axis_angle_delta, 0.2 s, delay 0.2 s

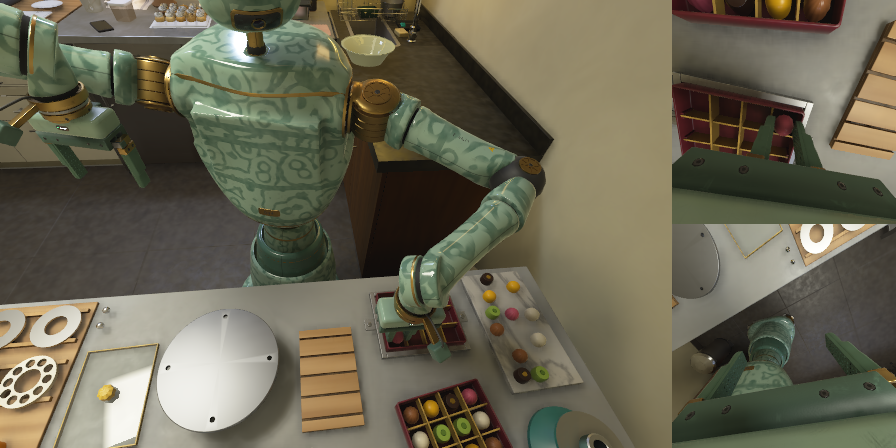R 343 -200 284, 0 1 -100, 0 -100 -1, 110. L 436 355 40, 0 0 -100, 26 -97 0, 26. Base. Camera 707 243 659, -66 -7 -75, -16 99 4

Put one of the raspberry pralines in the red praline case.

right position: 0.0 0.0 0.0
left position: 0.0 0.0 0.0; gripper: 3.3
base: 0.0 0.0 0.0
